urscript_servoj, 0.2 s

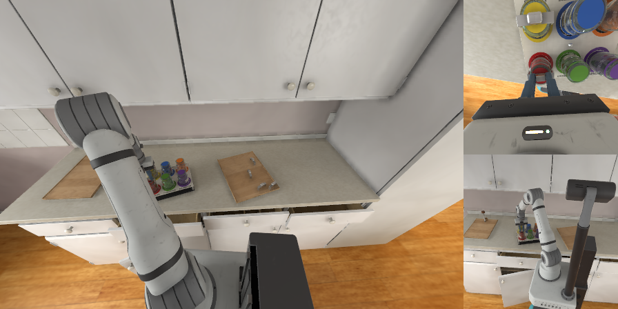R joints 53 32 102 0 45 14, 382 -424 136, 0 0 -100, -92 -39 0, 21. Torso joints 588. Base. Head -87 41. Camera -75 69 743, 4 -76 -65, -100 -5 0
servoj([0.9208, 0.5661, 1.7841, -0.0016, 0.7939, 0.2462])
rq_move(206)
set_torso([0.588])
set_base([0.000, 0.000, 0.0000])
set_head([-1.5173, 0.7142])

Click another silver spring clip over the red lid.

servoj([0.9205, 0.5822, 1.7835, -0.0032, 0.7895, 0.2479])
rq_move(225)
set_torso([0.586])
set_base([0.000, 0.000, 0.0001])
